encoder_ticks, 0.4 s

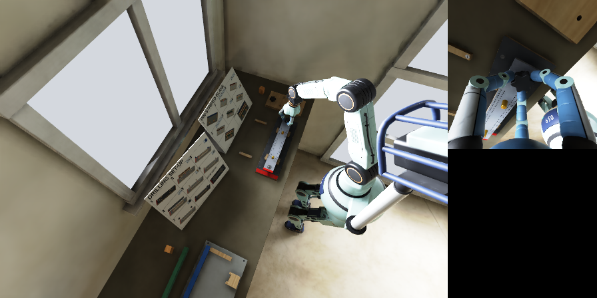R joints 33 21 108 7 44 142, 373 -249 73, -1 1 -100, -100 0 1, 32, tips 0 -23 146, 21 13 146, -22 11 147. Torso joints 249. Base. Camera 343 646 1238, 23 -42 -88, -90 -43 -3
2421,2291,3276,2130,2548,3664,32,0,-23,146,21,13,146,-22,11,147,249,0,0,2048

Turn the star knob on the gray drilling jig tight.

2423,2293,3273,2133,2551,3981,39,0,-28,146,25,15,146,-26,13,147,249,0,0,2048
